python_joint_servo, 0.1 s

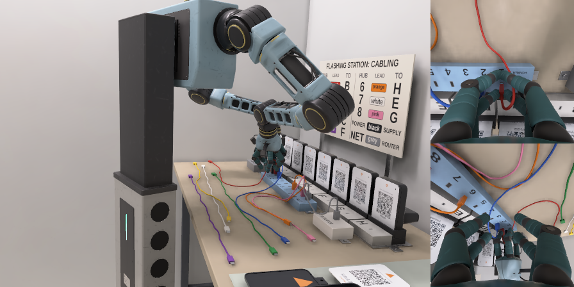R joints 27 46 -78 127 14 -65 -43, 345 -57 114, 41 30 -86, -58 81 0, 38, tips 19 -27 131, 19 27 131, -19 27 131, -19 -27 131. L joints 48 16 -77 74 52 -78 -58, 458 44 59, 0 -3 -100, 42 91 -3, 0, tips 18 2 130, 19 -7 132, -19 -10 129, -19 8 129. Torso joints 841. Base. Camera -546 -959 407, 58 80 -18, 81 -58 3
right.servo_j([0.476, 0.800, -1.359, 2.210, 0.244, -1.134, -0.749])
right.gripper.move(0.038)
right.move_thumb(0.019, -0.027, 0.131)
right.move_index(0.019, 0.027, 0.131)
right.move_middle(-0.019, 0.027, 0.131)
right.move_ring(-0.019, -0.027, 0.131)
left.servo_j([0.840, 0.282, -1.336, 1.293, 0.911, -1.362, -1.016])
left.gripper.move(0.000)
left.move_thumb(0.018, 0.002, 0.130)
left.move_index(0.019, -0.007, 0.132)
left.move_middle(-0.019, -0.010, 0.129)
left.move_ring(-0.019, 0.008, 0.129)
torso.move(0.841)
base.move(0.000, 0.000, 0.000)

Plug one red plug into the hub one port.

right.servo_j([0.478, 0.799, -1.357, 2.207, 0.249, -1.133, -0.751])
left.servo_j([0.833, 0.268, -1.341, 1.255, 0.908, -1.342, -1.031])
left.move_thumb(0.018, -0.025, 0.111)
left.move_index(0.019, 0.034, 0.097)
left.move_middle(-0.019, 0.023, 0.105)
left.move_ring(-0.019, -0.025, 0.105)
base.move(0.000, 0.000, 0.001)
